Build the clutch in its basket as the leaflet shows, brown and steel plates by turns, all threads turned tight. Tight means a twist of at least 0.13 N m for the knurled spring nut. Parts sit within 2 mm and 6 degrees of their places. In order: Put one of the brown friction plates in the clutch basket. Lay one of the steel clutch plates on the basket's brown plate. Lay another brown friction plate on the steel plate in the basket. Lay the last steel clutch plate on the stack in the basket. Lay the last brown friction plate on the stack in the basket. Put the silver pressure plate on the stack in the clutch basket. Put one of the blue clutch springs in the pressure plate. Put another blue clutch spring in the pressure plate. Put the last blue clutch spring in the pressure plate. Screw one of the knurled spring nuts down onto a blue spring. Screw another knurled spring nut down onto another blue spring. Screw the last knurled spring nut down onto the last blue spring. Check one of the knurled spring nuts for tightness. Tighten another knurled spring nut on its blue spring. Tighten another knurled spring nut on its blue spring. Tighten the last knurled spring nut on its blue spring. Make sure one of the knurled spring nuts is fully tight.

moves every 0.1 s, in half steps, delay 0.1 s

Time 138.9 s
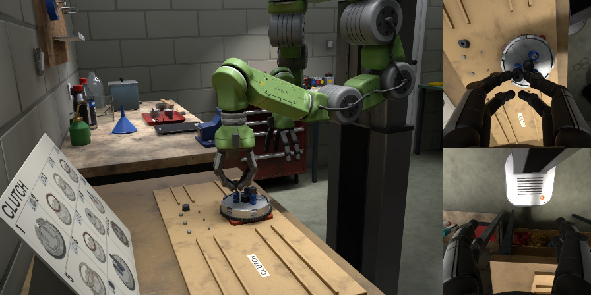C514 R550590574500600500537500407126t518426647i518574647m482574647r482426647e575550643 L506578470500600500600500503015t519516646i518485646m482490644r482509644e575536498

L502512503
L502514503
L501510502
L502506499
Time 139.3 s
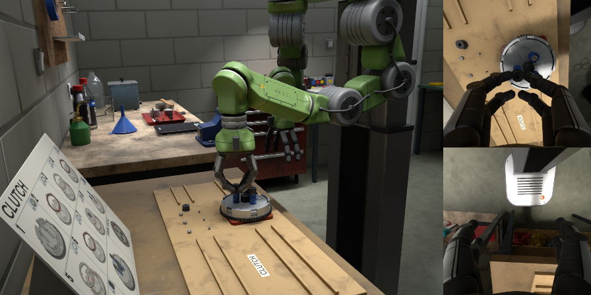C514 R550590574500600500537500407126t518426647i518574647m482574647r482426647e575550643 L506580471500600500600500503015t519516646i518485646m482490644r482509644e575537498

Lt500494498i500509497m500502500r500499500
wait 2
Lt500492497i500512496m500504499r500496499
L500500500500508500500t500491497i500513495m500505498r500495498
L494500502500548500500i500514495m500505498r500495498
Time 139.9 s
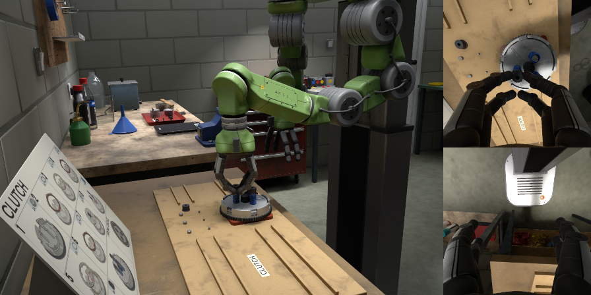C514 R550590574500600500537500407126t518426647i518574647m482574647r482426647e575550643 L506580471500600500600500503014t519515646i518485646m482492644r482508643e575537498

L488500504500594500500
L485500506500620500500e486506498
L485500511500624500500e490500500
L488500514500624500500e494498502
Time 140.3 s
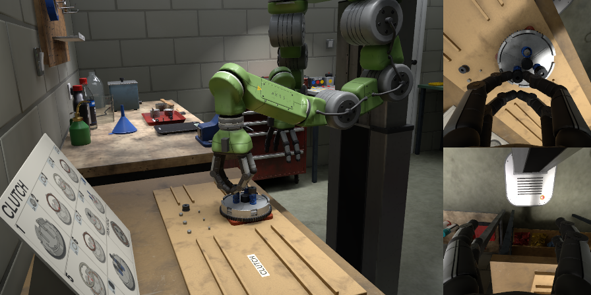C514 R550590574500600500537500407126t518426647i518574647m482574647r482426647e575550643 L504580471500600500587500451013t519515646i518486646m482493643r482507643e573539498

L492500516500624500500e495500504
L496500518501624502500e499504506
L499500518501626502500e505504506
L503500520500626500500e508500507
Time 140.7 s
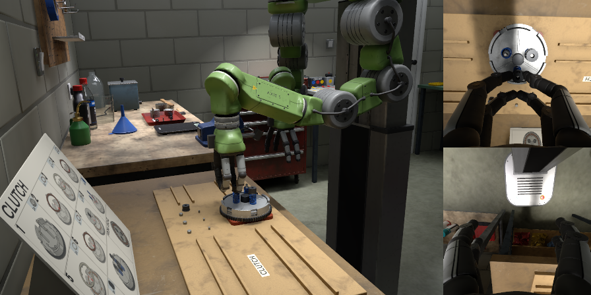C514 R550590574500600500537500407126t518426647i518574647m482574647r482426647e575550643 L502580474500600500518500402013t519516647i518486646m482494643r482507643e572539498

L507500520500624500500e510498507
L510500517500624500500e515498507
L513500515501616502500t499492497i500509497m500503499r500497499
L509498508501574502500t500497499i500503499m500501500r500499500
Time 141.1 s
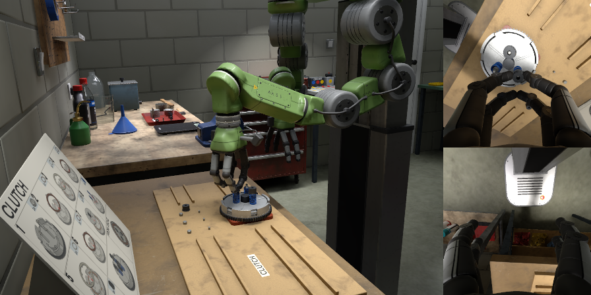C514 R550590574500600500537500407126t518426647i518574647m482574647r482426647e575550643 L503580478500600499435500424014t519516647i518486646m482494643r482507643e574538500

L502496503500518500500t500501500i500499500m500499500r500501500
L493496498500454500500t500501500i500499500m500499500r500501500
L490498493500406500500t500502500i500499500m500498500r500502500
L489498485500382500500t500502500i500498500m500497500r500503500
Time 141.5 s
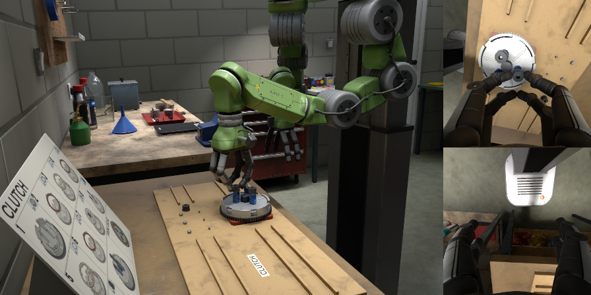C514 R550590574500600500537500407126t518426647i518574647m482574647r482426647e575550643 L503580479500600500421500438017t519518647i518484646m482492643r482508643e574539500

L494500482500378500500t500503500i500497500m500496500r500504500
L499500481500380500500m500497500r500503500e495488494
L503498480500380500500t500501500i500498500m500494502r500506502e498498494
L506498481498378501500i500498500m500493503r500507503e501500494
